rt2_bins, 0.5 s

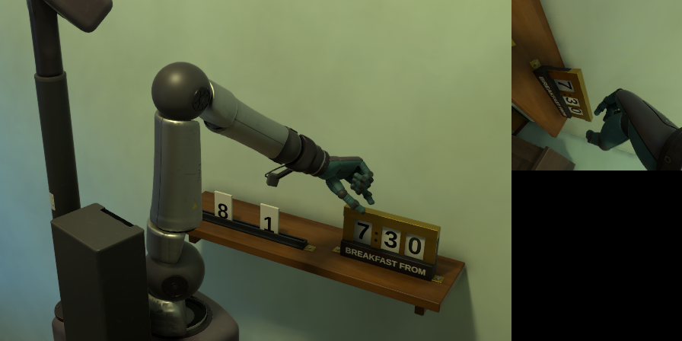R 517 -98 184, 18 -72 -67, 97 24 0, 20, tips 15 23 124, 16 71 125, 6 44 74, -10 40 66, -21 39 59. Camera -673 -927 935, 65 63 -43, 70 -71 0

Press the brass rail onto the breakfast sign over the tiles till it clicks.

0 125 129 129 128 128 128 203 128 128 128 128 128 128 128 128 128 128 128 128 128 128 128
